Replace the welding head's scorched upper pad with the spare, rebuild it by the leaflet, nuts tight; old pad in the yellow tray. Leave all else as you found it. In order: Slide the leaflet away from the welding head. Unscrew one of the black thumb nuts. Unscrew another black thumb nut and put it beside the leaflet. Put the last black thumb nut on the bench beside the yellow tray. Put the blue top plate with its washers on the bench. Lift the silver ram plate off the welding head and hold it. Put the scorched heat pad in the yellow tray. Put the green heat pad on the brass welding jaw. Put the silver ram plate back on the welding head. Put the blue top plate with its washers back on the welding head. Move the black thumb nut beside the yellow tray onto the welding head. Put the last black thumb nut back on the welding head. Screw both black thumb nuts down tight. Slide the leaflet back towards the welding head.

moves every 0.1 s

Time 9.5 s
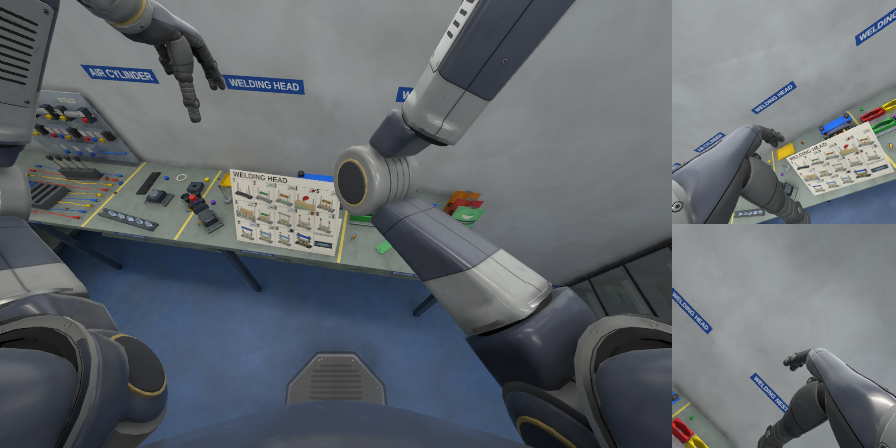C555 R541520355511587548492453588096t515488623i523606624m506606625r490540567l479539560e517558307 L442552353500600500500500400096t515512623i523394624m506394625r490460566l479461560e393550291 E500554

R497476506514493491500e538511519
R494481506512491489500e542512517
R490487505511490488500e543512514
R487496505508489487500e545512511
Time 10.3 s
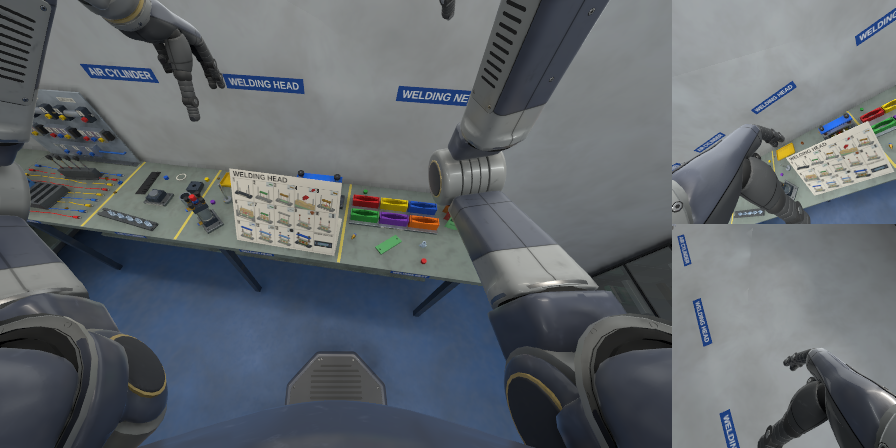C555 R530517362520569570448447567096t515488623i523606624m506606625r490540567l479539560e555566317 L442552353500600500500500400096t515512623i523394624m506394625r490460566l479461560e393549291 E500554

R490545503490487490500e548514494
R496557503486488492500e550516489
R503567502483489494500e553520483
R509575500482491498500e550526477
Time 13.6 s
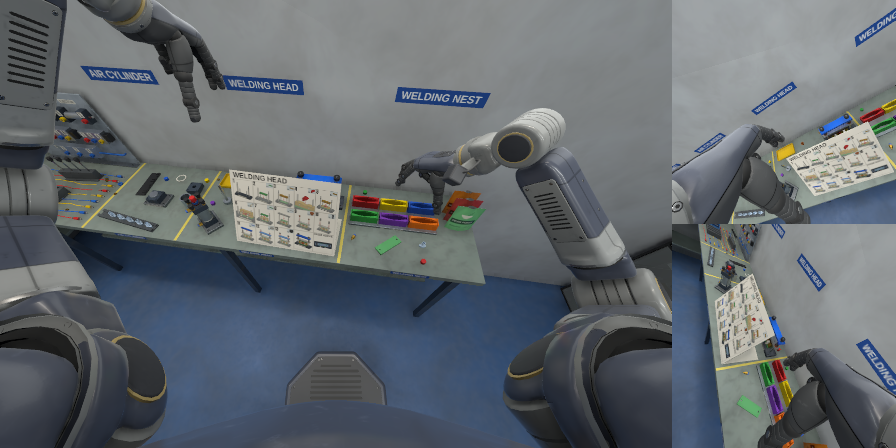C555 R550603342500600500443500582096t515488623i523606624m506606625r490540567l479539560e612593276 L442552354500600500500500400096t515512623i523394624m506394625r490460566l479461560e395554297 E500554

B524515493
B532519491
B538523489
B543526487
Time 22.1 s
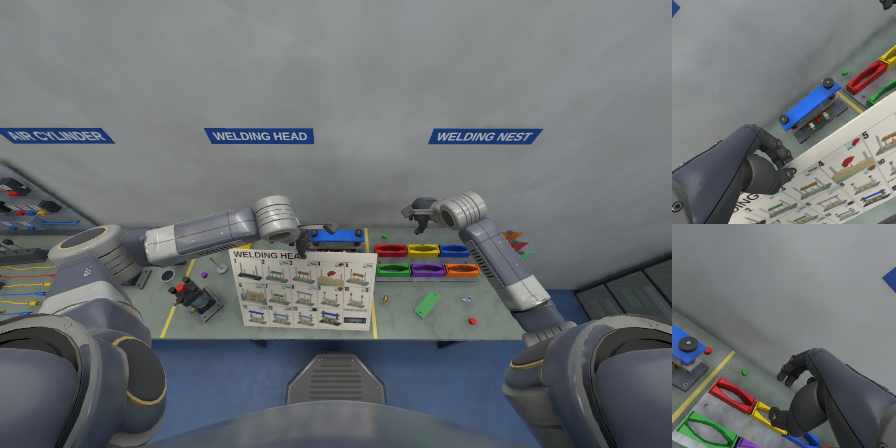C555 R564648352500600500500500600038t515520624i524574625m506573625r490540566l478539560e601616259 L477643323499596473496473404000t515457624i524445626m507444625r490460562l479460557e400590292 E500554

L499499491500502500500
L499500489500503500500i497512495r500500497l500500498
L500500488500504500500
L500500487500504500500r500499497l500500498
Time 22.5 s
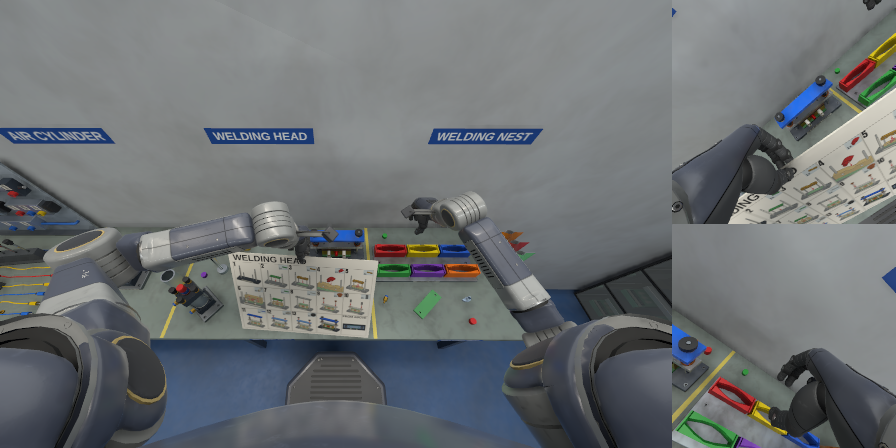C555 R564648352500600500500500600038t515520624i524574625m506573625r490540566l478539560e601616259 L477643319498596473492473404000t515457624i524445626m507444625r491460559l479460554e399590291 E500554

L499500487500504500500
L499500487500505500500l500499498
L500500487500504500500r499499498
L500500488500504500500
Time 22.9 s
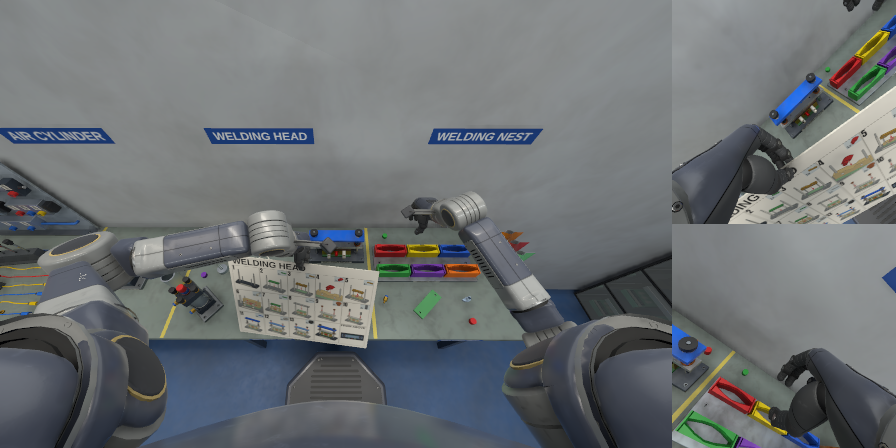C555 R564648352500600500500500600038t515520624i524574625m506573625r490540566l478539560e601616259 L477643314496596473486473405000t516457624i524445626m507445625r490458557l479460552e397591289 E500554

L499500490500503500500t501485494i498509497m499507497
L499500494500502500500t500495498i499503499m500502499r500500501
Lt500501500i500499500m500499500r501501501
Lt500502500i500498500m500498500
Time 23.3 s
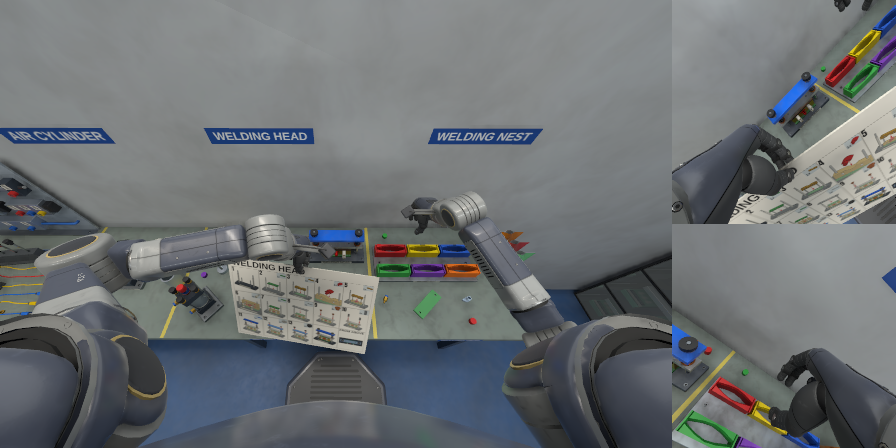C555 R564648352500600500500500600038t515520624i524574625m506573625r490540566l478539560e601616259 L477643312495596473484472405001t516459624i525443626m507443625r491459557l479460552e397591288 E500554

Lt500503500i500497500m500497500
Lt500504500i500496500m500496500
Lt500509500i500495500m500495500r499500503l500500503
Li499496500r499501504l500501503
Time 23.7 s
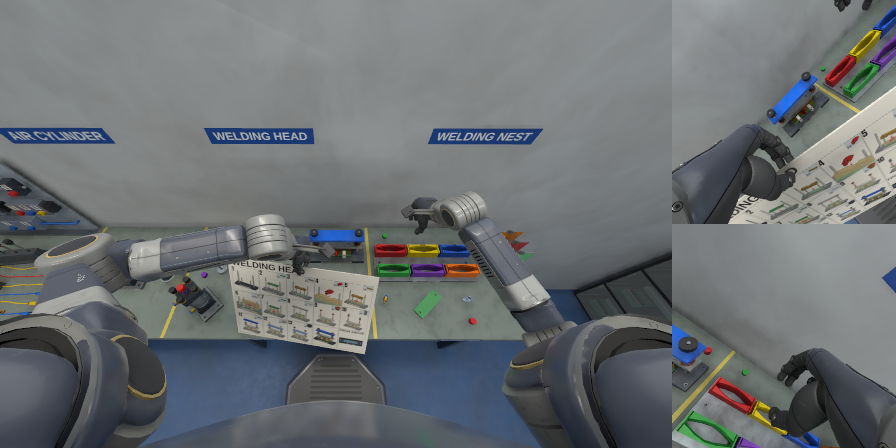C555 R564648352500600500500500600038t515520624i524574625m506573625r490540566l478539560e601616259 L477643312495596473484472405009t515464624i525440626m507439625r491459558l479460552e397591288 E500554

L500499499t500505500r499500507
Lm499500500r500500505l501501505
L500498499
L500494502r500500502
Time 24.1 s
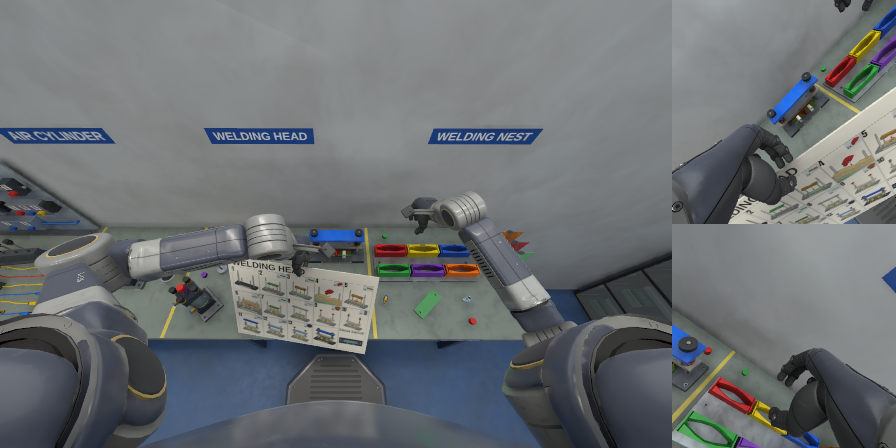C555 R564648352500600500500500600038t515520624i524574625m506573625r490540566l478539560e601616259 L477642312495596473484472405016t515469624i524437626m506438625r490460565l479461559e397591288 E500554

L500488504t500504500i500497499m500496500e500492506
L500481505t500509500i500491499m500491500l500500501e501487509
L500475505i500492500
L500475503500501500500
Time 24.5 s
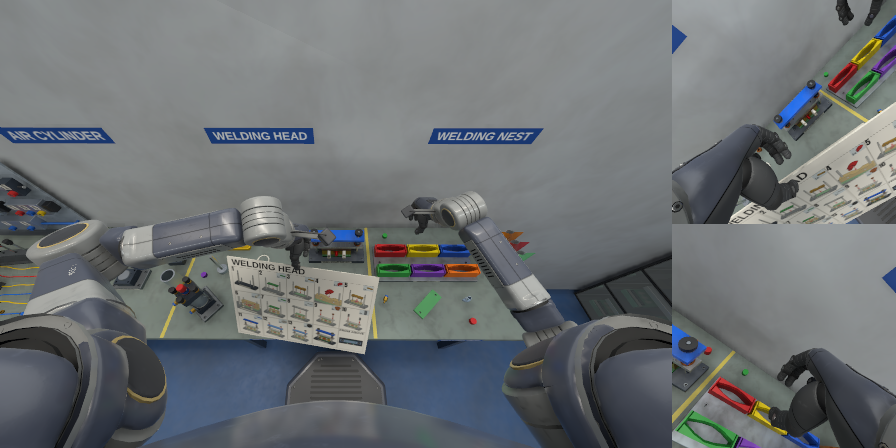C555 R564647352500600500500500600038t515520624i524574625m506573625r490540566l478539560e601616259 L477633315495596473483473405032t515477624i524429625m506430625r490460566l479461560e397586291 E500554

L500481502500504499500
L500492505501509499500
L500503509502512498500
R499499499 L501508512502515497500
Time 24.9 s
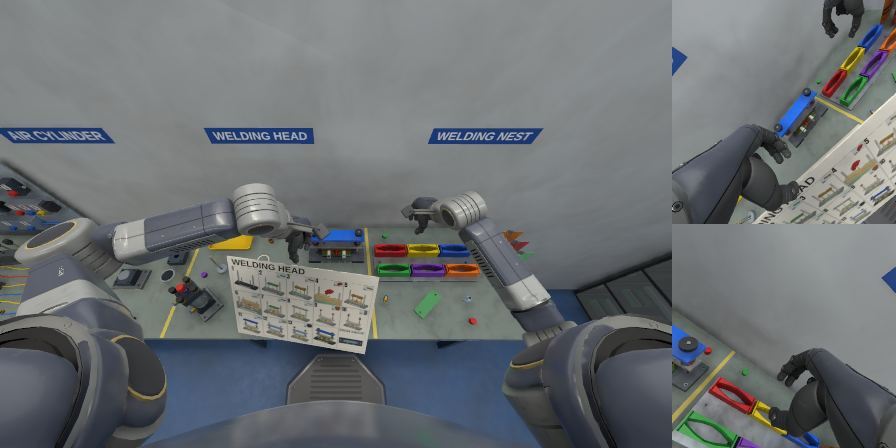C555 R564647352500600500500500600038t515520624i524574625m506573625r490540566l478539560e601616259 L477631318494597475469475408034t515478624i524429626m506429625r490460566l479461560e396584291 E500554

L501510513501517497500
L502510513502518497500
L502510513502518497500e496500495
L501510513502518497500e497499497
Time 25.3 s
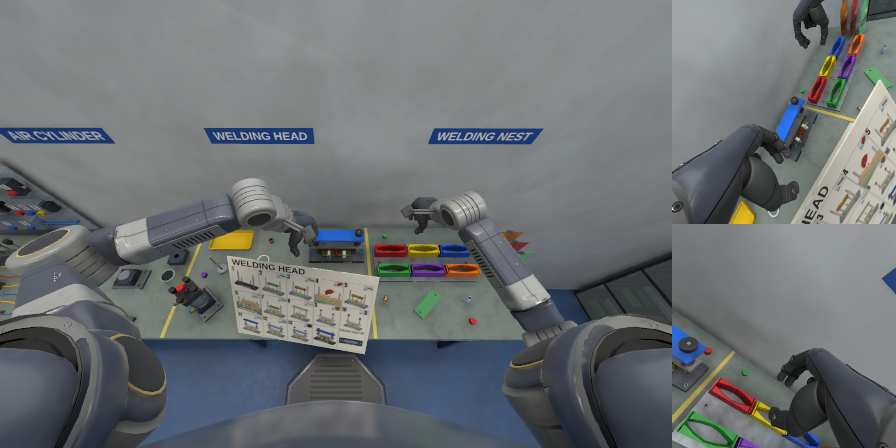C555 R564647352500600500500500600038t515520624i524574625m506573625r490540566l478539560e601616259 L478636325491597479444478420034t515478624i524429626m506429625r490460566l479461560e394585288 E500554

R499500498 L501510513502518497500
R494500499500502500500t500505499i500497499m500497499r500500499l501500499 L501509514502518497500
R487502500501505500500t500502500i500498500m500498500r501500500l501500500 L501509513502518497500
R475505501501510500500t500507499i500496499m500497499r500500499l501500499 L502510513502518497500
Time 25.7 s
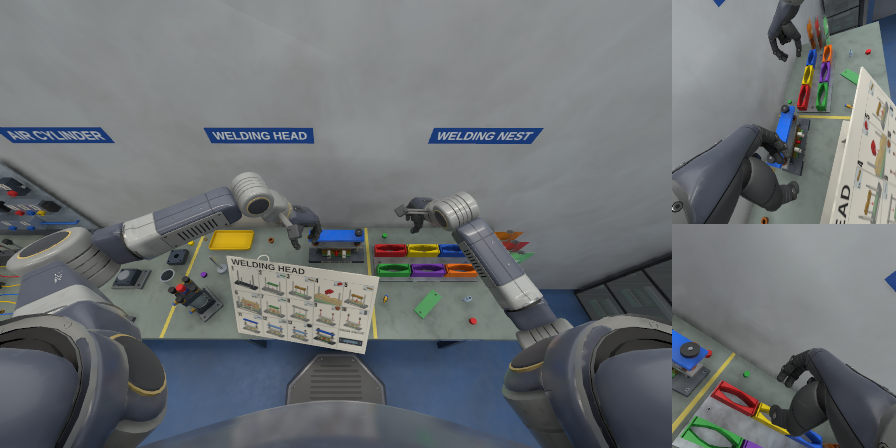C555 R560648352500600501506499600033t515523624i524572625m506571625r490540566l479539559e599617260 L479640331491598484423483438034t515478624i524429626m506429625r490460566l479461560e393586287 E500554

R465508502500514500500t501513497i499493499m500494498r500500497l500500497 L501510513502518497500
R458510503500516499500t500498500i500500501m500501500r499500500l500500501e475505529 L501510513502518497500
R456510503500517499500t500494501i500502501r500500501l500500501e473502533 L501510513502518497500
R455510504500518500500e469501534 L501510513502518497500
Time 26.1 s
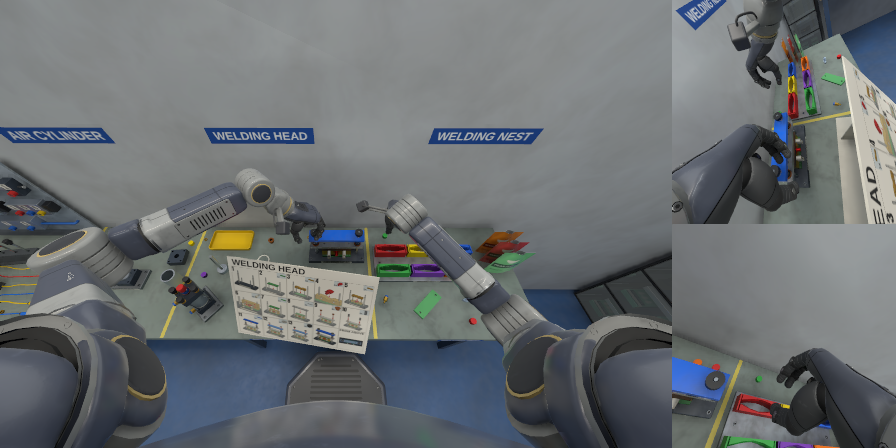C555 R541653354500600500531500595032t515524624i523570626m506571625r490540565l479539559e589620271 L480645338492599489409488461034t515478624i524429626m506429625r490460566l479461560e397588289 E500554

R456510503500518501500t500497501m500501501r500500501e466499534 L502510513502518497500
R458509502500517500500e466496532 L502509513502518497500
R461508502501515500500e466494529 L501509512502518497500
R471506502501511500500 L501510513502518497500
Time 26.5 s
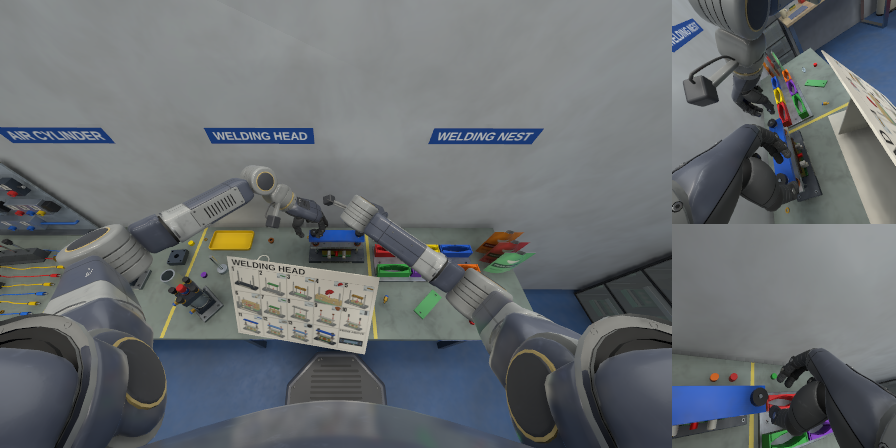C555 R524657355500600500553500585034t515522624i523571625m506571626r490540566l479539559e574619285 L480649344494600493401493487034t515478624i524429626m506429625r490460566l479461560e402591292 E500554

R483504501500507500500 L502510513503518497500
R493501500 L503509513503518497500
L502510513502518498500
L502510513502518498500
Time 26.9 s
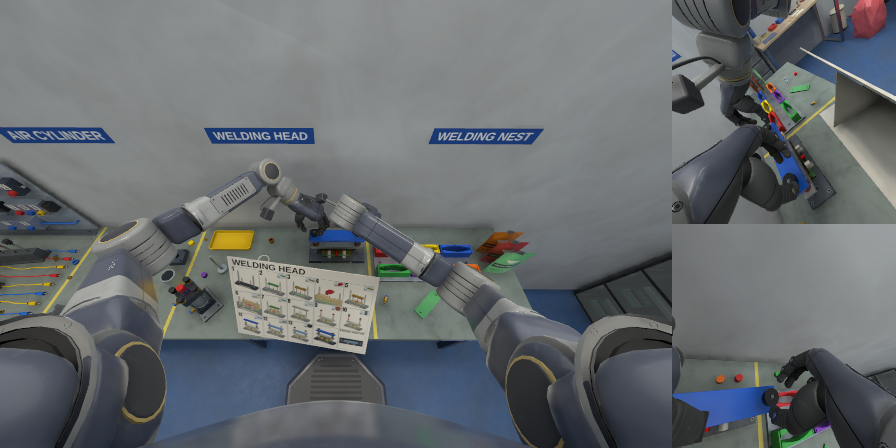C555 R521658356501600500556500583034t515522624i523571625m506571626r490540566l479539559e569618288 L481654351497600498401497514034t515478624i524429626m506429625r490460566l479461560e410593298 E500554

L502509512502518497500
L501508510502515498500
L501506508502511499500
L501502504501506499500e511495508
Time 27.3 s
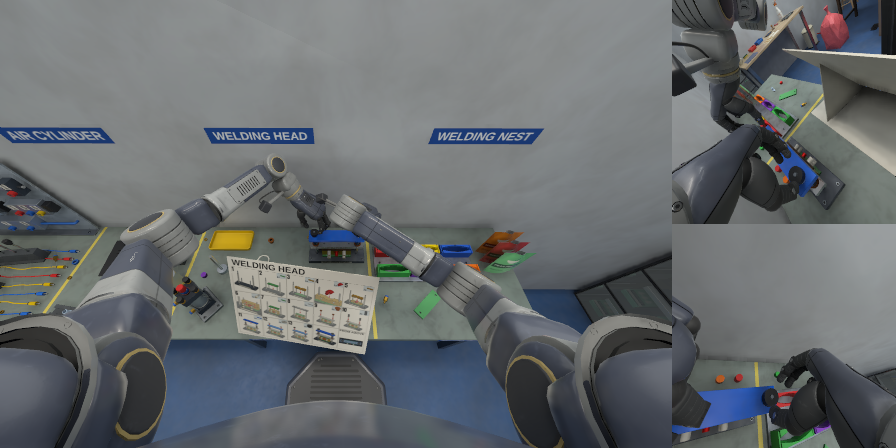C555 R521658355500600500556500583034t515522624i523571625m506571626r490540566l479539559e569618288 L482657355500600500406500533034t515478624i524429626m506429625r490460566l479461560e419593303 E500554

hold
hold
hold
R500505499 L500505499
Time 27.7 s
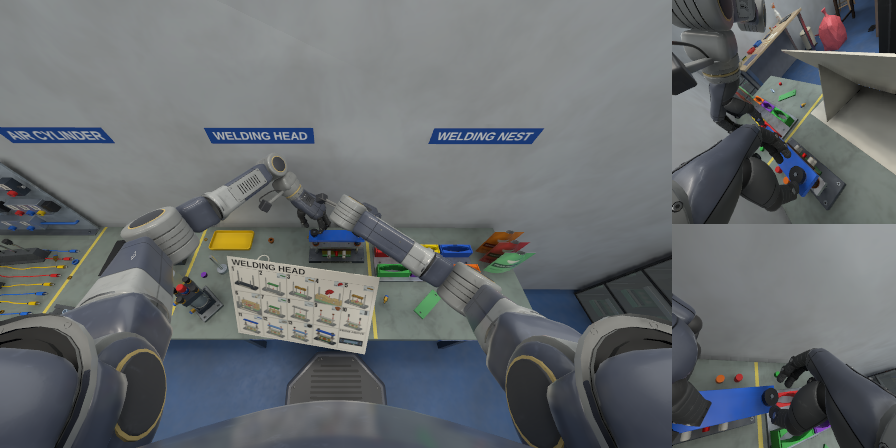C555 R521658356500600500556500583034t515522624i523571625m506571626r490540566l479539559e569618288 L482658356500600500406500535034t515478624i524429626m506429625r490460566l479461560e420592304 E500554

R500511499 L500511500
R501514499 L500514499
R501514499 L500514499
R500511499 L500511499
